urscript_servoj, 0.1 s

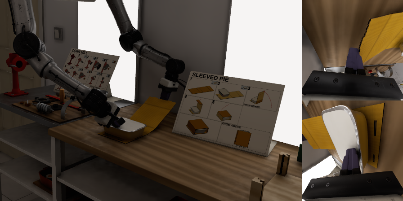R joints 20 11 -44 50 79 -53 -6, 431 -48 62, -3 71 -71, 3 -71 -71, 0. L joints 11 19 -13 71 32 -89 3, 416 305 103, -20 -17 -97, 0 -99 17, 0. Torso joints 710. Base. Camera 1366 -999 536, -60 76 -27, 77 63 5
servoj([0.3552, 0.1901, -0.7629, 0.8813, 1.3711, -0.9214, -0.1034]) # right
rq_move(255) # right
servoj([0.1917, 0.3378, -0.2294, 1.2319, 0.5642, -1.5504, 0.0523]) # left
rq_move(255) # left
set_torso([0.710])
set_base([0.000, 0.000, 0.0000])

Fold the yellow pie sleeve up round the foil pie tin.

servoj([0.3551, 0.1878, -0.7654, 0.8774, 1.3684, -0.9199, -0.1040]) # right
servoj([0.1065, 0.3251, -0.1544, 1.4300, 0.6496, -1.5516, 0.0857]) # left
rq_move(146) # left
set_base([0.000, 0.000, -0.0001])
